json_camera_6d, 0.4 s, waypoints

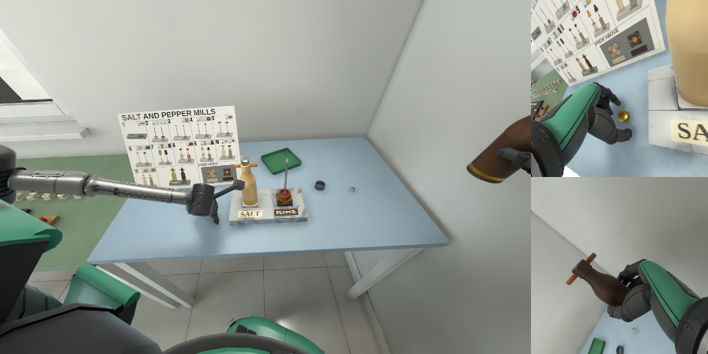R 419 -47 289, -40 -52 75, 91 -30 27, 47, tips 15 14 124, 21 75 125, 4 76 125, -12 75 121, -28 90 109. L -182 126 613, 4 72 70, 53 58 -62, 35, tips 15 -12 125, 15 -81 125, 6 -44 74, -10 -40 65, -22 -40 59. Base. Head 21 40. Camera 532, -3 -72 -70
{"right": {"position": [0.419, -0.047, 0.289], "rotation": [-0.086, -0.797, -0.598, 0.913, -0.304, 0.273], "gripper": 0.047, "thumb": [0.015, 0.014, 0.124], "index": [0.021, 0.075, 0.125], "middle": [0.004, 0.076, 0.125], "ring": [-0.012, 0.075, 0.121], "little": [-0.028, 0.090, 0.109]}, "left": {"position": [-0.182, 0.126, 0.613], "rotation": [0.845, -0.394, 0.361, 0.533, 0.576, -0.620], "gripper": 0.035, "thumb": [0.015, -0.012, 0.125], "index": [0.015, -0.081, 0.125], "middle": [0.006, -0.044, 0.074], "ring": [-0.010, -0.040, 0.065], "little": [-0.022, -0.040, 0.059]}, "base": [0.000, 0.000, 0.000], "head": [0.373, 0.701]}

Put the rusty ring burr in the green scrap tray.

{"right": {"position": [0.419, -0.047, 0.288], "rotation": [-0.086, -0.796, -0.598, 0.913, -0.304, 0.273], "gripper": 0.032, "thumb": [0.015, 0.031, 0.121], "index": [0.021, 0.065, 0.124], "middle": [0.005, 0.071, 0.124], "ring": [-0.013, 0.072, 0.121], "little": [-0.028, 0.090, 0.109]}, "left": {"position": [-0.169, 0.107, 0.567], "rotation": [0.846, -0.394, 0.360, 0.533, 0.576, -0.620], "gripper": 0.035, "thumb": [0.015, -0.012, 0.125], "index": [0.015, -0.081, 0.125], "middle": [0.006, -0.044, 0.074], "ring": [-0.010, -0.041, 0.065], "little": [-0.021, -0.039, 0.059]}, "base": [0.000, 0.000, 0.000], "head": [0.372, 0.701]}
